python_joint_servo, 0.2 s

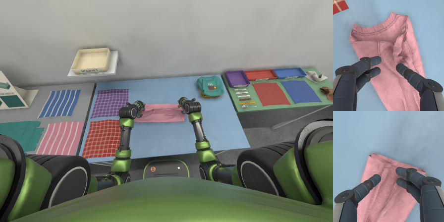R joints -8 -4 105 12 -49 157, 548 -145 822, 24 -1 -97, -88 -42 -22, 28, tips 0 -23 146, 12 22 147, -12 22 147. L joints -4 -8 112 17 -53 150, 522 167 839, 24 1 -97, 86 -46 21, 28, tips 0 23 145, 12 -22 147, -12 -22 146. Torso joints 632. Base. Camera 97 -3 1619, 48 -2 -88, -4 -100 0
right.servo_j([-0.138, -0.073, 1.832, 0.212, -0.857, 2.737])
right.gripper.move(0.028)
right.move_thumb(0.000, -0.023, 0.146)
right.move_index(0.012, 0.022, 0.147)
right.move_middle(-0.012, 0.022, 0.147)
left.servo_j([-0.072, -0.142, 1.951, 0.296, -0.932, 2.623])
left.gripper.move(0.028)
left.move_thumb(0.000, 0.023, 0.145)
left.move_index(0.012, -0.022, 0.147)
left.move_middle(-0.012, -0.022, 0.146)
torso.move(0.632)
base.move(0.000, 0.000, 0.000)

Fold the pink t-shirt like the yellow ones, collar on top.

right.servo_j([-0.116, -0.017, 1.872, 0.254, -1.065, 2.696])
left.servo_j([-0.028, -0.088, 1.984, 0.362, -1.150, 2.545])
left.gripper.move(0.027)
left.move_middle(-0.012, -0.021, 0.146)
